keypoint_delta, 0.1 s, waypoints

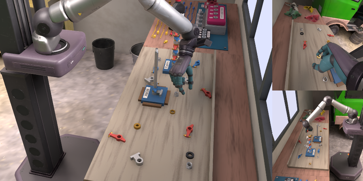R 207 738 1014, 26 93 -26, -71 1 -70, 20, tips 15 23 124, 15 71 125, 7 44 74, -10 40 66, -22 39 60. Base. Camera 864, 0 59 81, 100 0 0

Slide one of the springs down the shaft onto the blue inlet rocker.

R502494405509499527521498507t500500500i500500500m500500500r499500500l500500500 B500500500
